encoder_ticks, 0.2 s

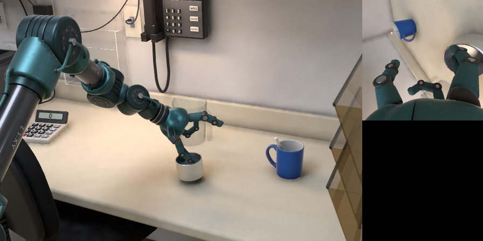R joints -7 47 92 42 3 -131, 760 -138 130, 52 -61 -60, -25 56 -79, 126, tips 0 -64 145, 35 64 147, 12 74 147, -12 99 132, -35 -22 98. Camera -410 -696 765, 80 43 -41, 46 -89 -5
1974,2586,3098,2525,2081,559,126,0,-64,145,35,64,147,12,74,147,-12,99,132,-35,-22,98

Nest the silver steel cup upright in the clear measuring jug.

1972,2560,3085,2527,2112,533,126,0,-63,145,35,52,149,12,74,147,-12,108,124,-35,-22,98
